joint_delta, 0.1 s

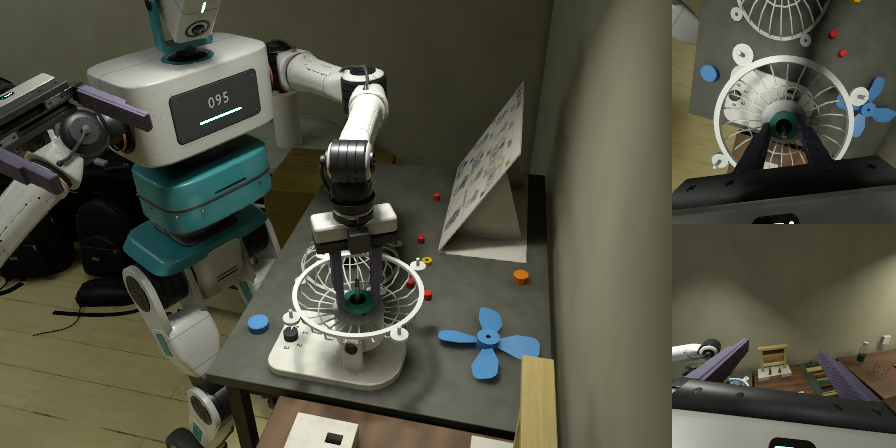R joints 30 60 40 137 -101 89 31, 415 -350 501, 96 22 -15, 20 -97 -14, 128. L joints 93 -6 -90 51 -88 91 -159, 540 -52 141, 1 -1 -100, 59 81 0, 49. Torso joints 354. Base. Camera 1047 -591 773, -60 59 -54, 73 68 -6

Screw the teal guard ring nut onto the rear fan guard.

R501501501500501500501500 L499496498499501507445490 B500500500
